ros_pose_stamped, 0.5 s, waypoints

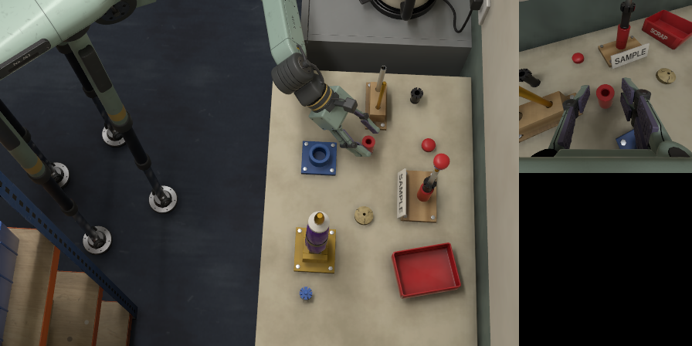R 517 -596 62, 34 -69 -64, -90 -44 -1, 52. Base. Camera -29 -1035 1753, 17 29 -94, 81 -58 -3
pose: {position: {x: 0.5171, y: -0.5958, z: 0.0618}, orientation: {x: 0.768, y: -0.482, z: 0.359, w: 0.221}}
gripper: {position: 0.0520}
base: {forward: 0.0000, left: 0.0000, turn_left: 0.000}

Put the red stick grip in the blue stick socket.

pose: {position: {x: 0.5166, y: -0.5960, z: 0.0595}, orientation: {x: 0.770, y: -0.479, z: 0.360, w: 0.219}}
gripper: {position: 0.0120}
base: {forward: 0.0001, left: 0.0001, turn_left: 0.000}
